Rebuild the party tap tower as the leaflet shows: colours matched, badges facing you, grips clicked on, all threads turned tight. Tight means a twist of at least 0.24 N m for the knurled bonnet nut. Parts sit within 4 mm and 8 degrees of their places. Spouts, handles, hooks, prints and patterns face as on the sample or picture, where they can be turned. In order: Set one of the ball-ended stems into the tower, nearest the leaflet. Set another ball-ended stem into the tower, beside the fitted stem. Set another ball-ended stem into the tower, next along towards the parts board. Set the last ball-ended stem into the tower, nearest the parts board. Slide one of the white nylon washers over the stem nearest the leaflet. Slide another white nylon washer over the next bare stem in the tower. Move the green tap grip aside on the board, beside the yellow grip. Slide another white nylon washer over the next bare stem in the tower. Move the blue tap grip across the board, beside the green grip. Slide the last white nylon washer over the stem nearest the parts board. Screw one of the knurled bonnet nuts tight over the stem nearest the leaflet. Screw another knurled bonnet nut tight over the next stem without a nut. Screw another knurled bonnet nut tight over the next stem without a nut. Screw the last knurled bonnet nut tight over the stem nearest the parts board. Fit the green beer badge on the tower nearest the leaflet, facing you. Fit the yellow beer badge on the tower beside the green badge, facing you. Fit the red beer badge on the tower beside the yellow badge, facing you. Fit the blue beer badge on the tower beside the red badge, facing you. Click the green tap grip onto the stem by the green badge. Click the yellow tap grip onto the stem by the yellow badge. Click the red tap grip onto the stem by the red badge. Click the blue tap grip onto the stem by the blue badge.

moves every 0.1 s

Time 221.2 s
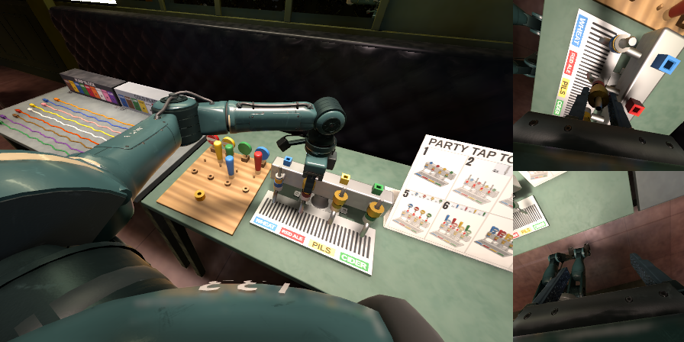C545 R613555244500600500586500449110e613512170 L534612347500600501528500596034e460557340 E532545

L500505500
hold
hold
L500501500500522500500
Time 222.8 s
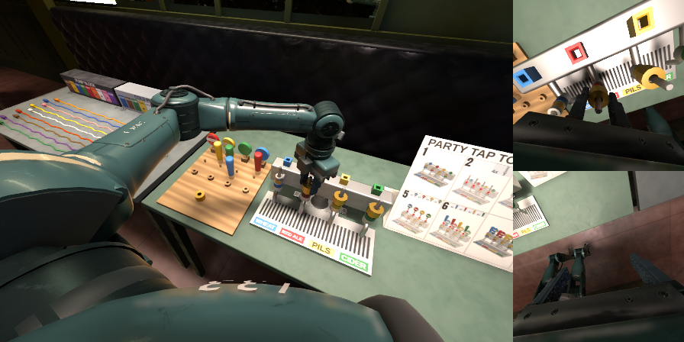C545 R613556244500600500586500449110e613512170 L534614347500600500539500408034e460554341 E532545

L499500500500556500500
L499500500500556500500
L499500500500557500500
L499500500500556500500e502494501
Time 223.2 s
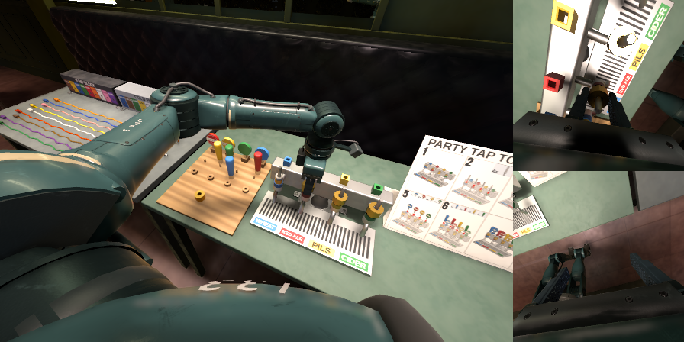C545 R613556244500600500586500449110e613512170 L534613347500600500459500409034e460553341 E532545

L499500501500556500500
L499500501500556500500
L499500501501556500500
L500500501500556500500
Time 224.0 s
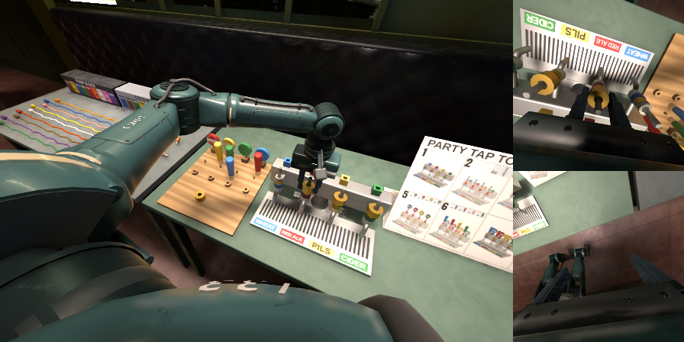C545 R613556244500600500586500449110e614512170 L534614347499600500412499547034e460551342 E532545

L500500501500556500500e501495501
L500500501500556500500
L500499501500553500500
L500499501500534500500
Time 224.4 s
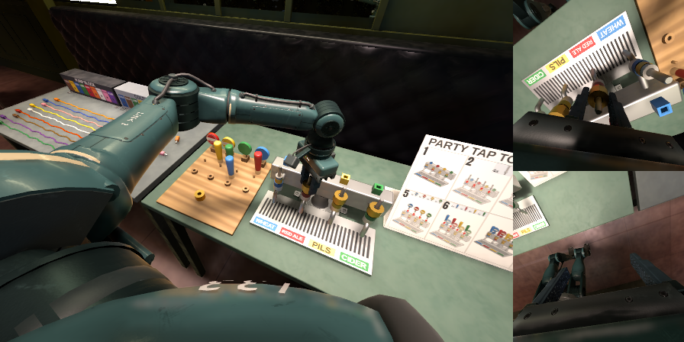C545 R613555244500600500586500449110e613512170 L534613347499600500469500595034e460549342 E532545

hold
L501499500500502500500
hold
L501500500500500500510
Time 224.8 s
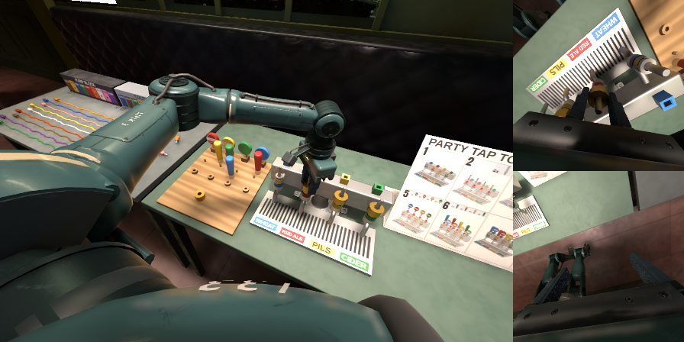C545 R613555244500600500586500449110e613512170 L534613347499600500473500596036e460549342 E532545

L501500500500500500508
L500500500
hold
L499500500500496500500
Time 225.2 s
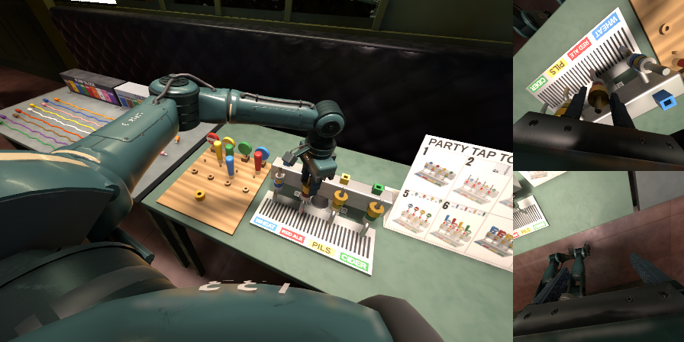C545 R613555244500600500586500449110e613512170 L534613347499600500473500596042e461549342 E532545

L500500500500477500500
L500500500500456500500
L500500500500446500500e500500500
L500501500500444500500
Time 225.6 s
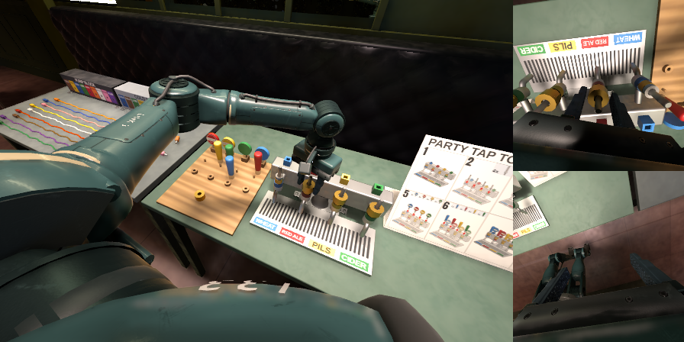C545 R613555244500600500586500449110e613512170 L534613347499600500429500570042e460549342 E532545

L500500500500444500500
L500501499500443500500e501500500
L500500500500443500500
L500499500500444500500
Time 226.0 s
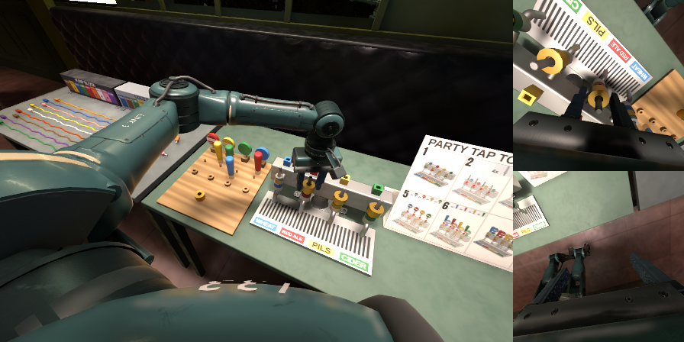C545 R613556244500600500586500449110e613512170 L534613347500600500401500485042e460550342 E532545

L499500500500444500500
L500500500500443500500
L500500500500443500500e501501500
L500500500500443500500
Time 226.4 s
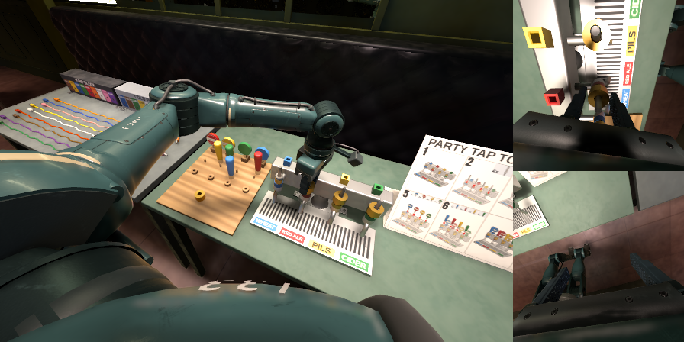C545 R613555244500600500586500449110e613512170 L534613347500600500444500417042e460551341 E532545

L500500500500444500500
L500500500500444500500
L500500500500444500500e502500500
L500500500500444500500
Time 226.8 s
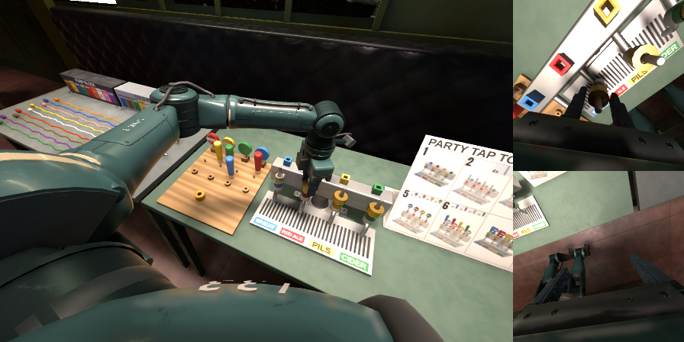C545 R613555244500600500586500449110e613512170 L534613347500600500522501402042e460552341 E532545

L500500500500443500500
L500501500500443500500
L500500500500444500500
L500500500500444500500e501501500
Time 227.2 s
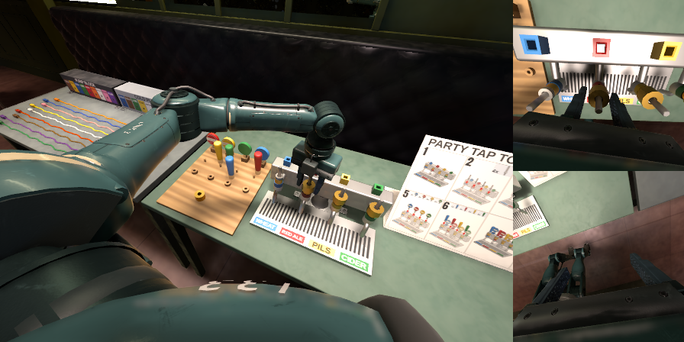C545 R613555244500600500586500449110e613512170 L534613347499600500586501450042e460554341 E532545

L500500500500443500500
L500500500500443500500
L500500500500444500500
L500500500500444500500e499503499
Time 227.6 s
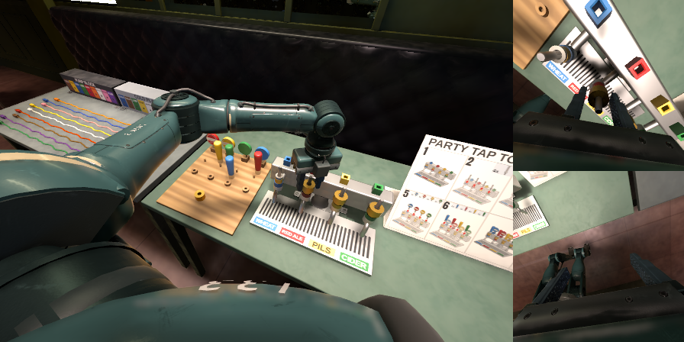C545 R613555244500600500586500449110e613512170 L534613347499600500596501529042e460556341 E532545

L500500500500443500500
L500500500500443500500
L500500500501444500500e499505499
L500500500501448500500
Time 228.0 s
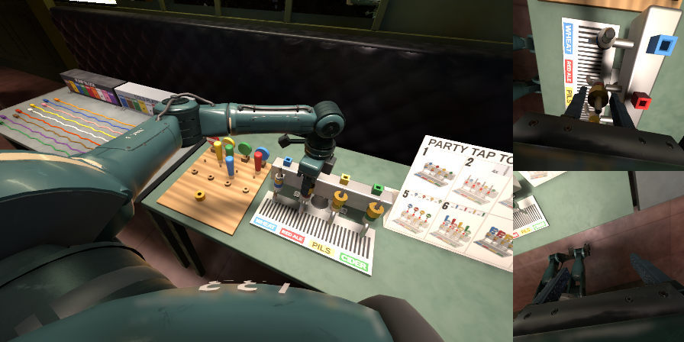C545 R613556244500600500586500449110e613512170 L534614347499600500552500585042e460558340 E532545

L500500500500466500500
hold
hold
L500500500500500500481
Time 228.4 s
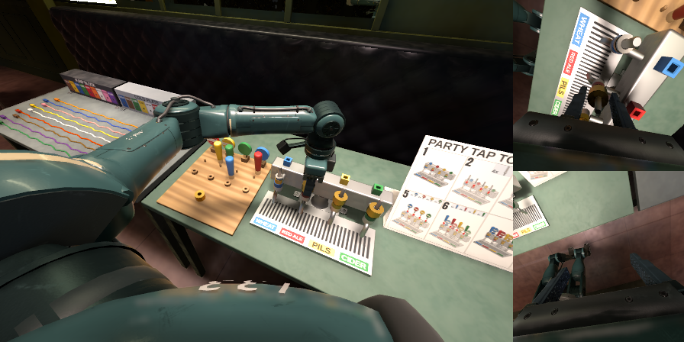C545 R613556244500600500586500449110e613512170 L534613347499600500525500597042e460559340 E532545

hold
hold
hold
L500500500500504500500
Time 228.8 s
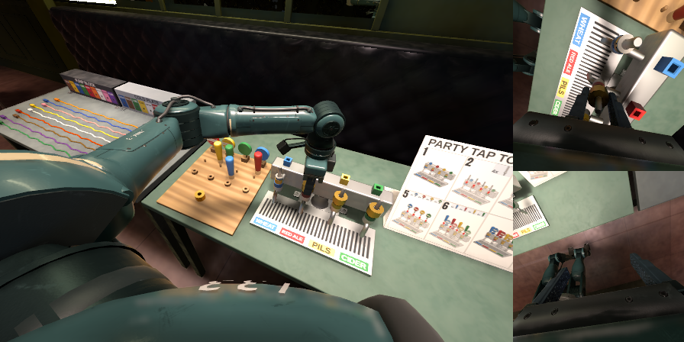C545 R613556244500600500586500449110e613512170 L534613347499600500525500597034e460559340 E532545

L500500500500523500500e499495501
L500500500500544500500
L500500500500555500500
L500500500500556500500
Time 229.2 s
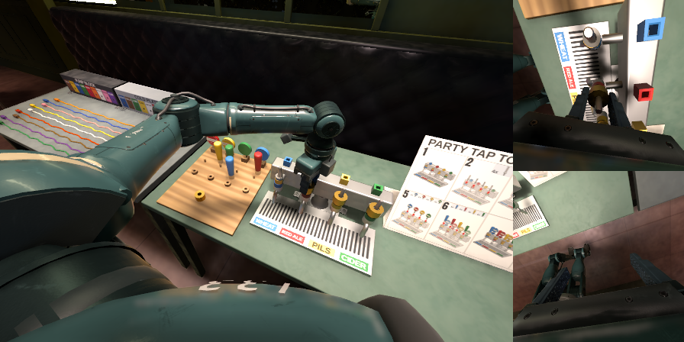C545 R613556244500600500586500449110e613512170 L534614347499600500577500564034e460557340 E532545

L500500500500557500500e499495501
L500500500500557500500
L500500500500557500500
L500500500500556500500e500495501
